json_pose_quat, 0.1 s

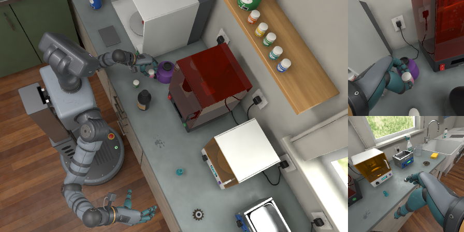R 120 -503 1126, 61 35 -71, 50 -86 1, 96, tips 15 -12 123, 21 106 124, 4 106 125, -13 107 122, -28 104 102. L 440 62 970, 22 -33 -92, -97 -15 -18, 25, tips 15 -26 124, 23 -65 125, 6 -66 125, -10 -43 56, -22 -42 51. Camera 51 -564 2347, 26 25 -93, 88 -45 13
{"right": {"position": [0.120, -0.503, 1.126], "rotation": [0.096, -0.892, -0.242, -0.370], "gripper": 0.096, "thumb": [0.015, -0.012, 0.123], "index": [0.021, 0.106, 0.124], "middle": [0.004, 0.106, 0.125], "ring": [-0.013, 0.107, 0.122], "little": [-0.028, 0.104, 0.102]}, "left": {"position": [0.440, 0.062, 0.970], "rotation": [0.052, 0.732, -0.650, 0.198], "gripper": 0.025, "thumb": [0.015, -0.026, 0.124], "index": [0.023, -0.065, 0.125], "middle": [0.006, -0.066, 0.125], "ring": [-0.010, -0.043, 0.056], "little": [-0.022, -0.042, 0.051]}}

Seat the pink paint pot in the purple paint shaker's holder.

{"left": {"position": [0.483, 0.060, 0.996], "rotation": [0.048, 0.746, -0.634, 0.198], "gripper": 0.010, "thumb": [0.016, -0.043, 0.120], "index": [0.022, -0.058, 0.123], "middle": [0.005, -0.058, 0.123], "ring": [-0.011, -0.043, 0.055]}}
